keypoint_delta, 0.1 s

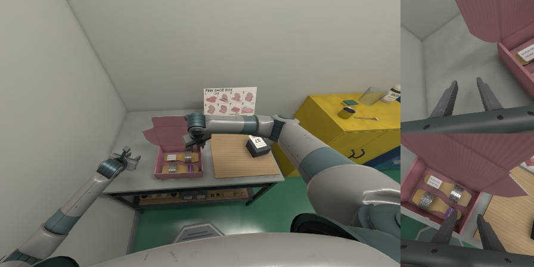R -16 626 416, -1 98 22, 93 -7 37, 51. L -404 719 418, -10 74 67, 93 30 -20, 49. Base. Head -8 50. Camera 835, 0 77 64, 100 0 0

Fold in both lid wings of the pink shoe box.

R529460540515504468490500508 L517438545496532445517522486 B500500500
